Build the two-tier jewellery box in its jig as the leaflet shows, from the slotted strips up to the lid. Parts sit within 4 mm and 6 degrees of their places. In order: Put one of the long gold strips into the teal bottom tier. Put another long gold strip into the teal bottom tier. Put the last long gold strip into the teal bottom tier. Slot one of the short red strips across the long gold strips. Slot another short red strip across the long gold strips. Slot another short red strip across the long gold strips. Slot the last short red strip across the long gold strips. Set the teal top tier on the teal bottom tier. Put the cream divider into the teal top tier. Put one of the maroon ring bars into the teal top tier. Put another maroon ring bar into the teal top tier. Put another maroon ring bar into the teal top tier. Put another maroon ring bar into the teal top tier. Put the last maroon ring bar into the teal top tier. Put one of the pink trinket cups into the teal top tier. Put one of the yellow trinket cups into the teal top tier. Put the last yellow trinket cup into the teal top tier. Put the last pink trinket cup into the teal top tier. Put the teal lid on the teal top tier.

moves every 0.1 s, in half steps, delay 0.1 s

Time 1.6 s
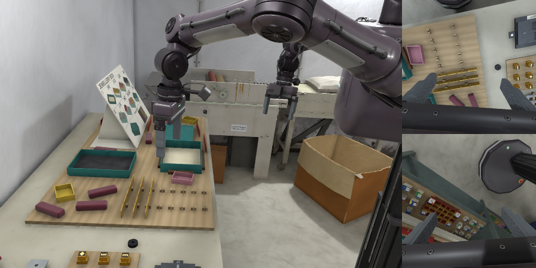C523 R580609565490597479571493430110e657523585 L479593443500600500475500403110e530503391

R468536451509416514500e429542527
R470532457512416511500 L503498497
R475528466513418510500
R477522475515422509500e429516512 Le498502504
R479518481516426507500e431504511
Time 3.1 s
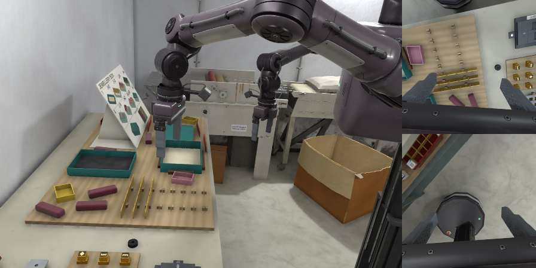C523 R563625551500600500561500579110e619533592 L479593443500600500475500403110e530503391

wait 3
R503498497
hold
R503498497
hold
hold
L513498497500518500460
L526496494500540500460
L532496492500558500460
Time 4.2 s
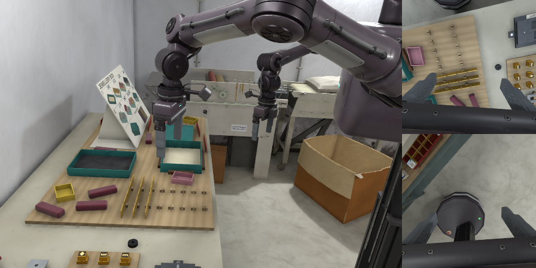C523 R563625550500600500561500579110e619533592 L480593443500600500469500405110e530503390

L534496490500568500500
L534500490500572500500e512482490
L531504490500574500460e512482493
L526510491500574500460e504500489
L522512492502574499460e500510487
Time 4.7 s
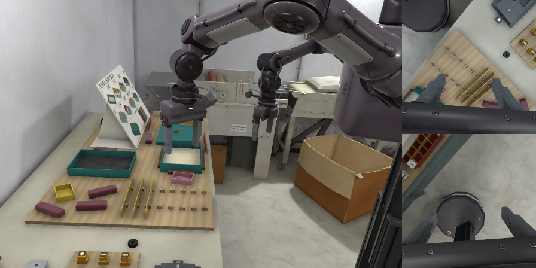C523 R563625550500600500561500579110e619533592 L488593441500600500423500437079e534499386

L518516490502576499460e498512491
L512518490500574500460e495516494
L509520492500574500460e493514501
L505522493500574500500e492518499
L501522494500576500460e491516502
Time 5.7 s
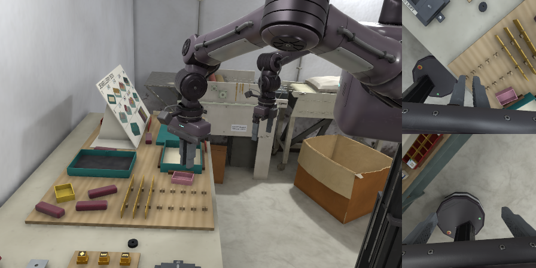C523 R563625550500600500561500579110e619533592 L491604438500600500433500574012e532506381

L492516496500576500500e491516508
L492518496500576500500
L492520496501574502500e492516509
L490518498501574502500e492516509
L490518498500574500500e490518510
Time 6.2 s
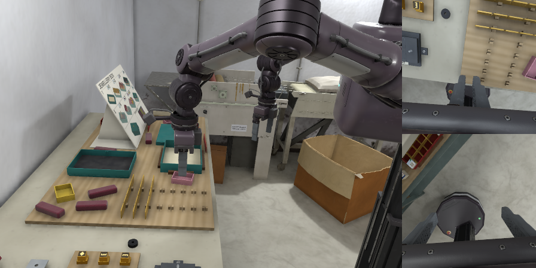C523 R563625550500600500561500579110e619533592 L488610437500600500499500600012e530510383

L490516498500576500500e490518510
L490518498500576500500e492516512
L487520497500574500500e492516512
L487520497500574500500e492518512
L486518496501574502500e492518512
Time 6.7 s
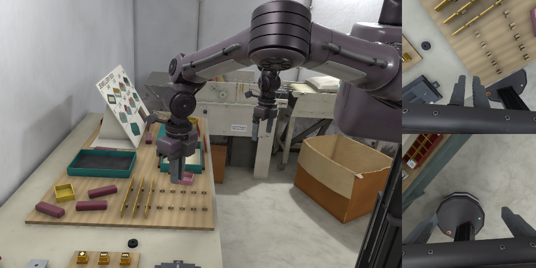C523 R563625550500600500561500579110e619533592 L485615437501600499565500576012e528514385

L486520496500574500500e492520512
L483522498500576500500e490524516
L480526498500576500500e491520518
R502498499 L479526497500574500500e491520520
L475530498501566502500
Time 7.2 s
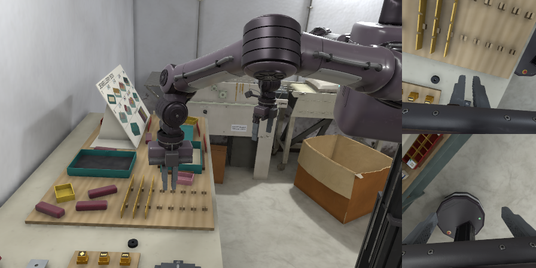C523 R563625550500600500561500579110e619533592 L480622437500600499599500514012e526519388

L475532498501552502500e490522529
L485524497500530500500e493526519
L499514498e495522509
hold
hold
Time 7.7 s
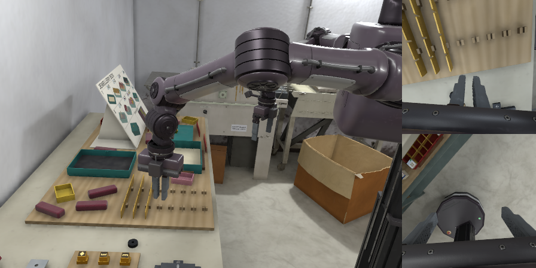C523 R563625550500600500561500579110e619533592 L475629437500600500597500474012e524525392

L502500499
hold
hold
L503498497 B503495502
B509488507
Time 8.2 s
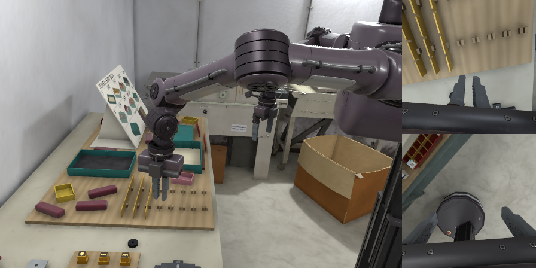C523 R563625550500600500561500579110e619533592 L474629437500600500597500475012e524525392

B515479512
B520471516
B526463519
B530457522
B534453525
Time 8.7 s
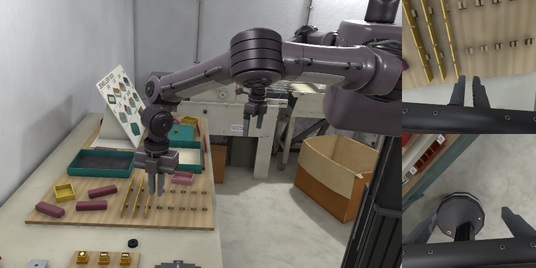C523 R553625561500600500557500582110e607533606 L470629443500600500598500480012e522525402

B536450528
B538448529
B538447529
B538448529
B536450528
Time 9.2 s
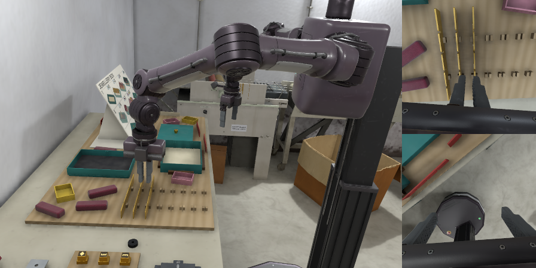C523 R529625585500600500548500588110e578533635 L459629459500600500600500490012e515525423

B534453525
B530458523
B526464520
B521470516
B515478512
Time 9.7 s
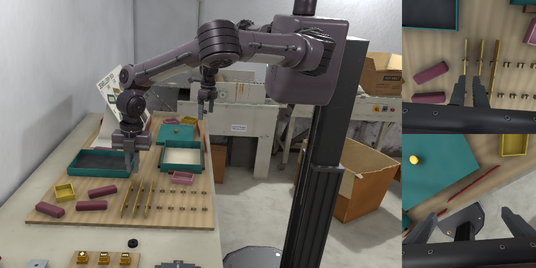C523 R505626604500600500540500592110e549533658 L448629472500600499600500500012e507525440

B509487507
hold
hold
hold
hold
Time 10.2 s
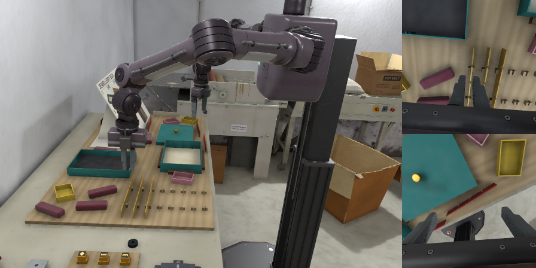C523 R500625608500600500537500593110e542533663 L445629475500600500600500502012e505525444

hold
hold
hold
hold
hold
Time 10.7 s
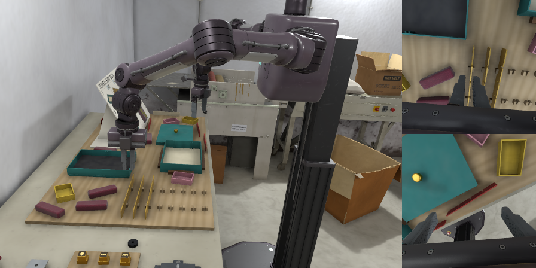C523 R499625608500600500537500593110e542533663 L445629475500600500600500502012e505525445

hold
L507514496
L512528495
L512526495
L505514496
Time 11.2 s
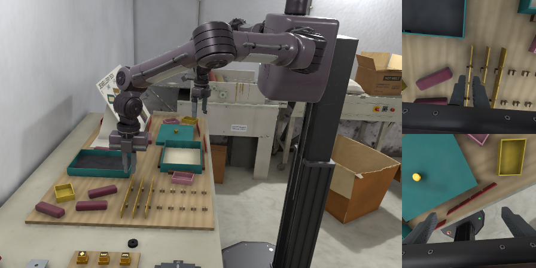C523 R499625608500600500537500593110e542533663 L446632474500600500600500502012e505527444

hold
L503500500
hold
hold
hold
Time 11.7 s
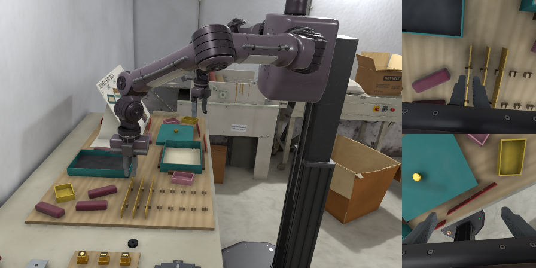C523 R499625608500600500537500593110e542533663 L446634474500600500600500502012e505528444

hold
L503498497
hold
L504498499
L504498499
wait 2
L502526499
L500550500
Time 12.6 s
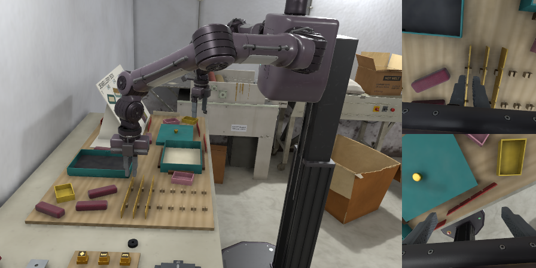C523 R499625608500600500537500593110e542533663 L447634474500600500600500502012e505527444

L500548500
L500532500501500502488
L503516500
L504504499500500500500
hold
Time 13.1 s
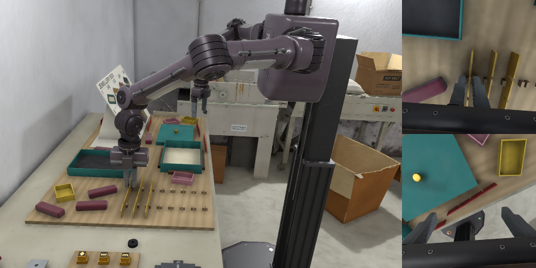C523 R499625608500600500537500593110e542533663 L446645474500600500600500502012e503534447

hold
hold
hold
hold
L503476500
L505454506
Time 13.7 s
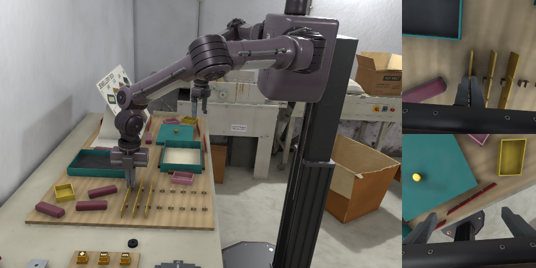C523 R499625608500600500537500593110e542533663 L446645474500600500600500502002e503534447

L518442534
L531442565
L540452586
L543462599
L543472602
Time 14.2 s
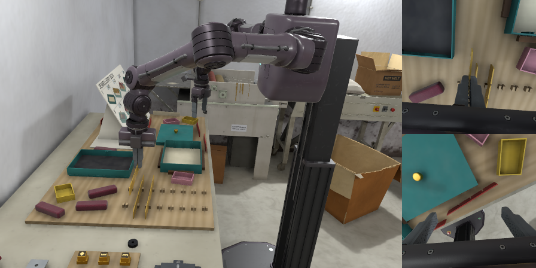C523 R500625608500600500537500593110e542533663 L450632484500600500600500502002e504526446

L544478601
L547484601
L547488604
L546494602
L546500602
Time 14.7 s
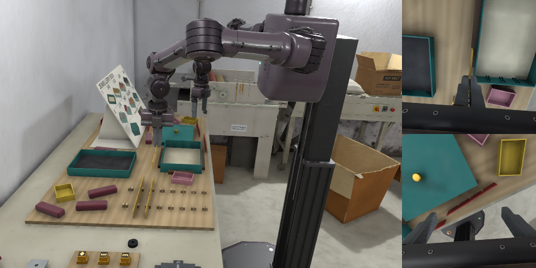C523 R499625608500600500537500593110e542533663 L464625516500600500600500502002e499525459

L545510598
L540518589e490518576
L531528563e494518559
L519532536
L509524514
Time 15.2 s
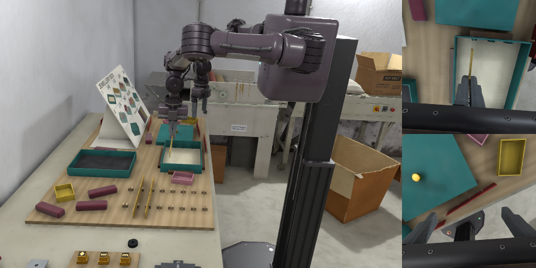C523 R500625608500600500537500593110e542533663 L474630541500600499600500502002e496530478

L503514500
hold
L503500497
hold
hold
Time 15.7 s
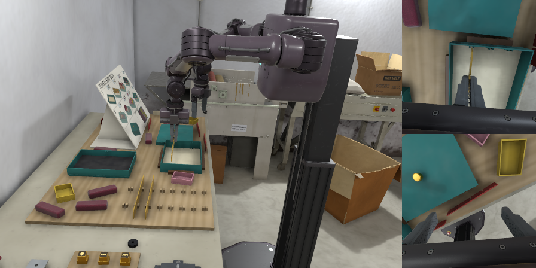C523 R499625608500600500537500593110e542533663 L475633543500600500600500502002e495532480

hold
L500500497
L500502497
L503504497
L503504497
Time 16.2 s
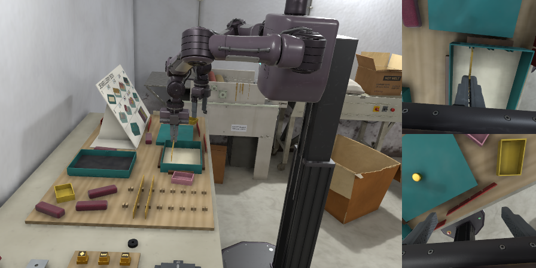C523 R499625608500600500537500593110e542533663 L475634543500600500600500502002e495532480

L502506499
L502508499
L503510497
L503510497
L502510499
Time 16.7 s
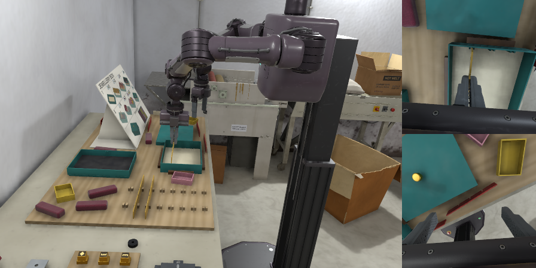C523 R499625608500600500537500593110e542533663 L475636543500600500600500502002e495534480

L502510499
L502510499
L503510497
L503508497
L503508497
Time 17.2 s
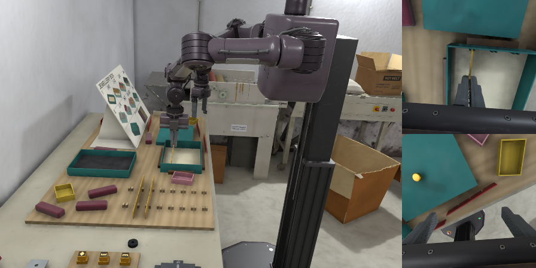C523 R499625608500600500537500593110e542533663 L475640543500600500600500502002e496536481

L502510499
L502510499
L503510497
L503510497
L502506499
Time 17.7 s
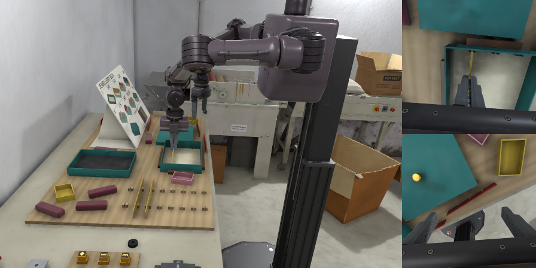C523 R499625608500600500537500593110e542533663 L475643544500600500600500502002e496537482

L502504499
hold
hold
L502498496500500500510
L503498497500500500508
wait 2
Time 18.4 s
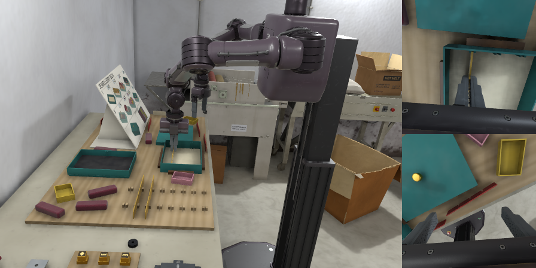C523 R499625608500600500537500593110e542533663 L475644543500600500600500502002e496538482

hold
hold
hold
L500480497
L500454497
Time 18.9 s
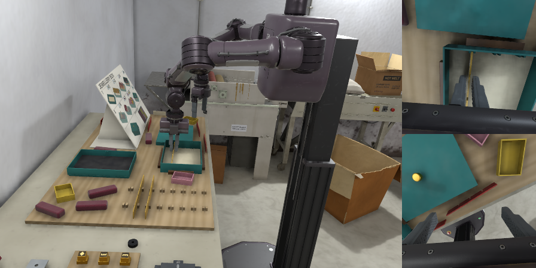C523 R499625608500600500537500593110e542533663 L475644544500600500600500502009e496538482

L500422490
L496398477500500500503
L489400449
L479420418e513430434
L471448396e520440427
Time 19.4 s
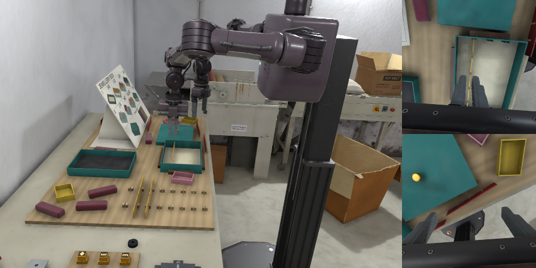C523 R500625608500600500537500593110e542533663 L473623538500600500600500502009e496526473

L468474383e523468421
L469500381
L467514382
L467526382
L468534383
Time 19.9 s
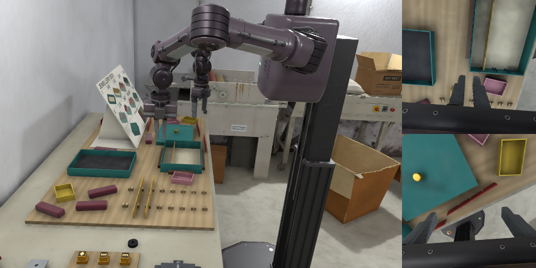C523 R499625608500600500537500593110e542533663 L464617507500600500600500502012e503517451

L469542388
L472548394
L478548417
L486542442
L494530468
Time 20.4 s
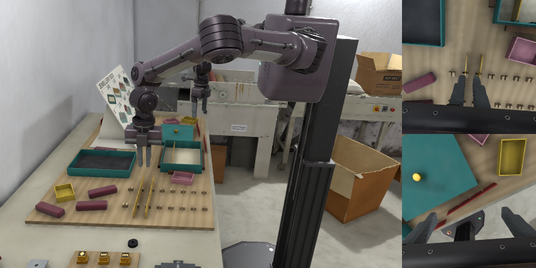C523 R499625608500600500537500593110e542533663 L456629478501600500600499502012e508523440

L500516490
L502506499
hold
hold
L503526500
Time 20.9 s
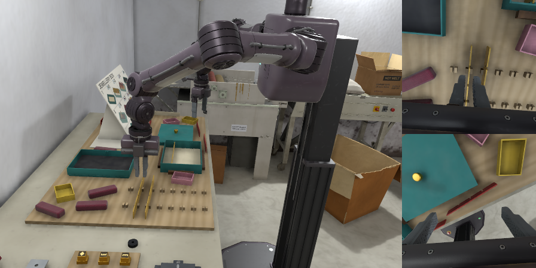C523 R500625608500600500537500593110e542533663 L455634474500600500600500502012e508525439

L504552502501500502500
L503550500
L500532500501500502487
L503516500
hold
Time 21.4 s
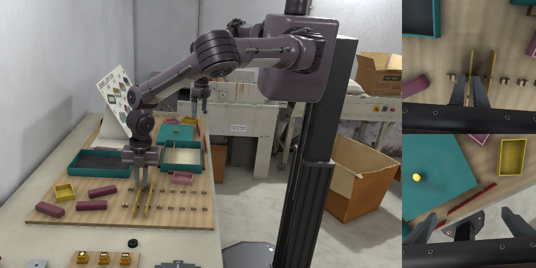C523 R499625608500600500537500593110e542533663 L455644474500600500600500502012e507531441

L502500499
hold
hold
hold
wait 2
L503476500
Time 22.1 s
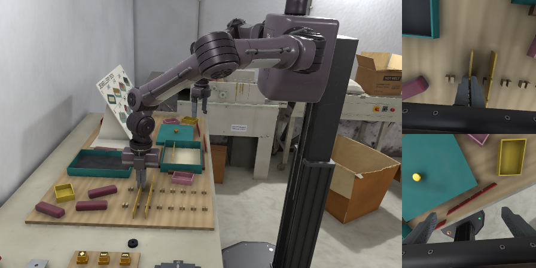C523 R499625608500600500537500593110e542533663 L455645474500600501600500502002e506531441

L506454508
L519442536
L534442566
L540452586
L542464598499500498500
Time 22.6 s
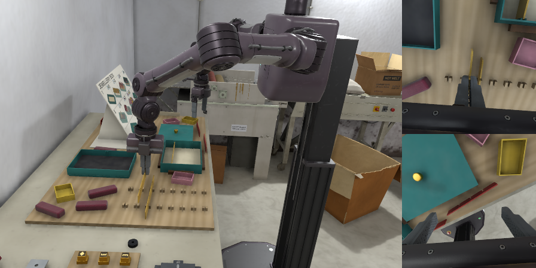C523 R500625608500600500537500593110e542533663 L458634482499600501600501502002e507525440

L543472602
L546478602
L549484603
L547488601
L547494604
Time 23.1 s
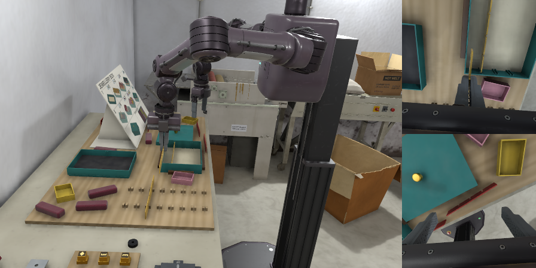C523 R499625608500600500537500593110e542533663 L470626511500600500600500502002e501524452

L547502604
L545510598
L541518588
L530526561
L519532536
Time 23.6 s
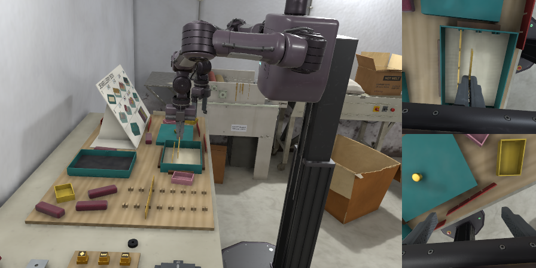C523 R499625608500600500537500593110e542533663 L482628539500600500600500502002e496528473

L509526514
L504514502
L500504497
hold
hold
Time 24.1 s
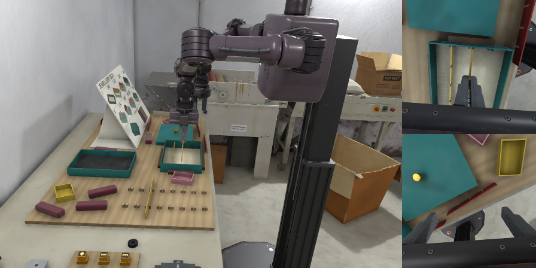C523 R499625608500600500537500593110e542533663 L484634544500600500600500502002e495532478

hold
L503500497
L502500496
L503502495
L502504496
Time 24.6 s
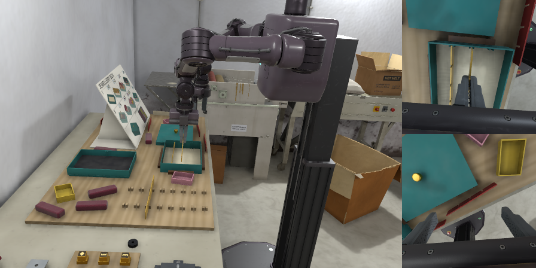C523 R499625608500600500537500593110e542533663 L484634544500600500600500502002e495532478

L503506497
L502508499
L502510499
L503510497
L503510497
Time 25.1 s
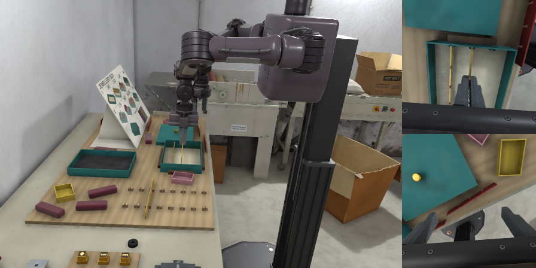C523 R499625608500600500537500593110e542533663 L484636544500600499600500502002e495534479

L503512497
L503498497500500500500
L503498497502500499500
hold
hold
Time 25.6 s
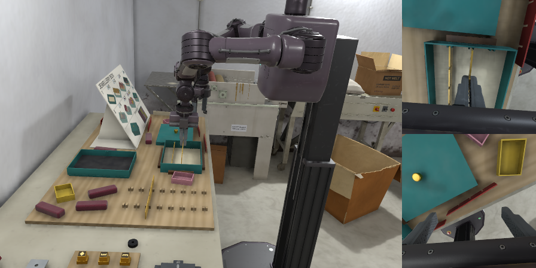C523 R499625608500600500537500593110e542533663 L484637543500600499600500502002e496534479

L502498499
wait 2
L502488499
L502478499501500502500
L500482497
L502492496
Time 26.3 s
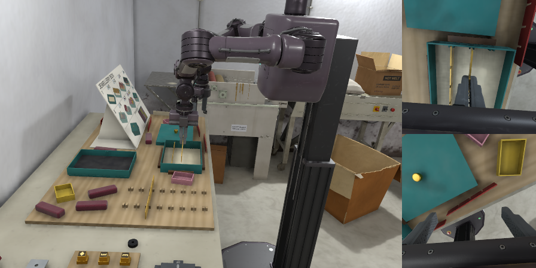C523 R499625608500600500537500593110e542533663 L484635544500600500600500502002e495533478

hold
L502498499501498502500
hold
hold
hold
